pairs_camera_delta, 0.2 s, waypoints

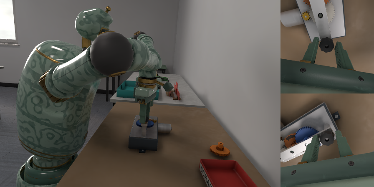R 16 91 749, -6 97 24, -34 20 -92, 36. L 32 43 946, -6 97 24, -87 -17 47, 35. Base. Camera 383, 5 -97 -23

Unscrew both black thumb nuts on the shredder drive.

R: position x=-1 y=+1 z=+0 rotation rx=-1.4 ry=+26.0 rz=+6.3 | L: position x=+0 y=+1 z=+0 rotation rx=-1.5 ry=+26.8 rz=+6.5
